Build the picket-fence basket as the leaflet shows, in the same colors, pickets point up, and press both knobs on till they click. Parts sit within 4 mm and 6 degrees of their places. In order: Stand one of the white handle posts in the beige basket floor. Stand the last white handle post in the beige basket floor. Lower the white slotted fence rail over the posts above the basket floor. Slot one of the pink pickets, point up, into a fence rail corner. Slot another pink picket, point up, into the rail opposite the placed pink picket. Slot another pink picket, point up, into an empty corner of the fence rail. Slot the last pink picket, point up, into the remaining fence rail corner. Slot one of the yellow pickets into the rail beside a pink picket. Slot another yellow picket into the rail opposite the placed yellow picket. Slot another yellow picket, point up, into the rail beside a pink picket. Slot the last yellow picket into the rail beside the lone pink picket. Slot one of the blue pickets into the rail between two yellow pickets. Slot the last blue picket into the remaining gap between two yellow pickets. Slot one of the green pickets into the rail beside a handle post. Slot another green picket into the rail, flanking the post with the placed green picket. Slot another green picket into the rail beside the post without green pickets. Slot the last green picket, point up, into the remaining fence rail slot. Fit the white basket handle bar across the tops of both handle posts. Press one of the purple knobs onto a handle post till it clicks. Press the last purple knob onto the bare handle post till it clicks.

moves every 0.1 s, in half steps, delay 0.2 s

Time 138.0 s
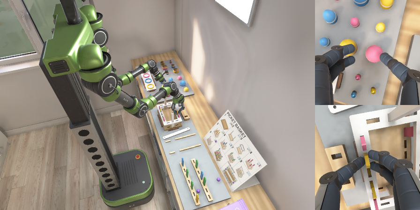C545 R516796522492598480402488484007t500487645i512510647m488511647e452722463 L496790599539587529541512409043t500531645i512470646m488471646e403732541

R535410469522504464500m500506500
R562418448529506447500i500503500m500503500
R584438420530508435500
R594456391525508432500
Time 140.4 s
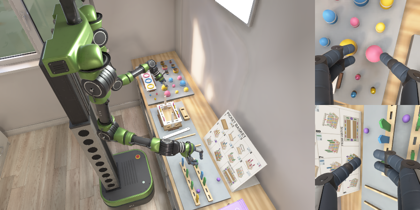C545 R539777400551585487417544465022t500480645i512519647m488519647e418732431 L496790599539587529541512409043t500531645i512470646m488471646e403732541

R490540345498518569500
R494556374505516566500
R496566409508512561500
R498566451506506542500
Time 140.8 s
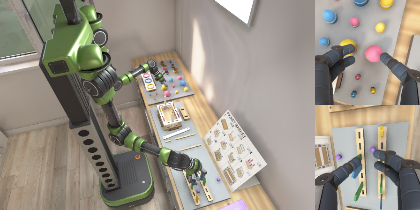C545 R536783375520596482406514471022t500480645i512519647m488519647e433732423 L496790599539587529541512409043t500531645i512470646m488471646e403732541

R498556479
R497536495
R498518502500500500500
hold
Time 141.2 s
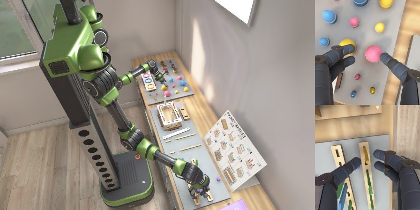C545 R535794363492599485404488476022t500480645i512519647m488519647e450728413 L496790599539587529541513409043t500531645i512470646m488471646e403732541

hold
hold
hold
hold
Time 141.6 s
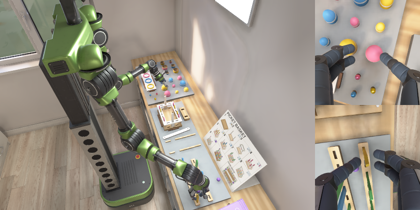C545 R535796363491598485404488476022t500480645i512519647m488519647e450728412 L496790599539587529541512409043t500531645i512470646m488471646e403732541

R497498504
hold
R497498504
hold
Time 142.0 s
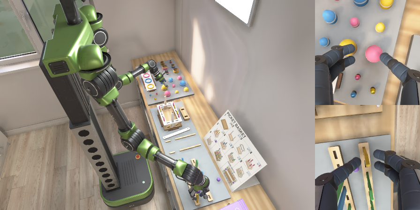C545 R535797363491598485404488476022t500480645i512519647m488519647e450728413 L496790599539587529541513409043t500531645i512470646m488471646e403732541

R498498502
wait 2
R498510502t500504500i500495500m500495500
R498518502
R498520500t500504500i500495500m500495500
Rt500504500i500494500m500495500
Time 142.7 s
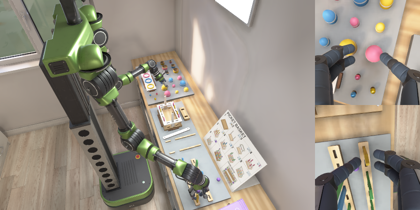C545 R535797364491598485404488476018t500482645i512517647m488517647e450728413 L496790599539587529541513409043t500531645i512470646m488471646e403732541

Rt500504500i500495500m500495500
Rt500504500i500494500m500495500
R498498502t500504500i500494500m500495500
Rt500504500i500494500m500495500
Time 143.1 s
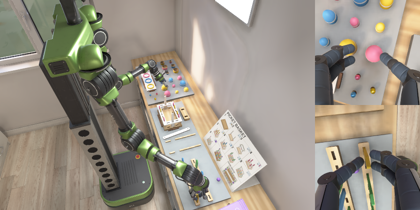C545 R535800363491598485404488476009t500486645i512511647m488512647e450728412 L496790599539587529541513409043t500531645i512470646m488471646e403732541

Rt500499500i500499500m500495500
Rt500503498i500497498m500497498
Rt500508496i500494496m500495497
Rt500512495i500491496m500494497
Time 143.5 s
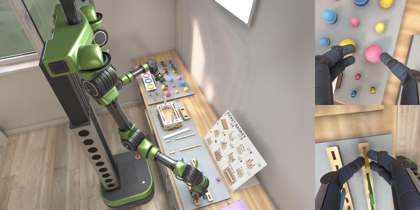C545 R535799364491598485404488476003t500488646i512508648m488508647e450728412 L496790599539587529541513409043t500531645i512470646m488471646e403732541

R498486500i500492497m500494497
R498462500m500493497
R498432502
R499404504t500509496
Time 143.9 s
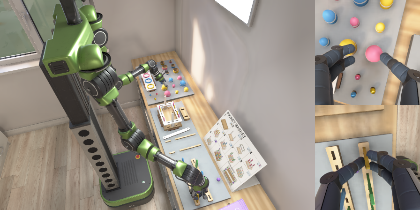C545 R535799364491598485404488476001t500489645i512507647m488508646e450728413 L496790599539587529541513409043t500531645i512470646m488471646e403732541

R500388512498498489500
R497384524494496472500
R496394548490494451500
R495404574489490434500
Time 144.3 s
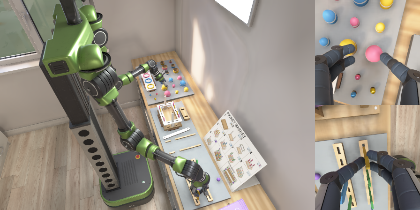C545 R535786364493599485404489476001t500489645i512507647m488508646e448729414 L496790599539587529541513409043t500531645i512470646m488471646e403732541

R496420605491486427500
R499442631497486426500
R502470646504488431500
R505494650511492439500
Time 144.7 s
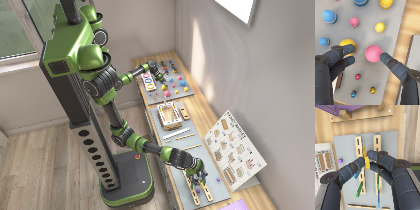C545 R536768377530593479408523469001t500489645i512507647m488508646e426733428 L496790599539587529541513409043t500531645i512470646m488471646e403732541

R506512646515496448500
R507524642517500457500
R506532638518502465500
R503534633518506473500
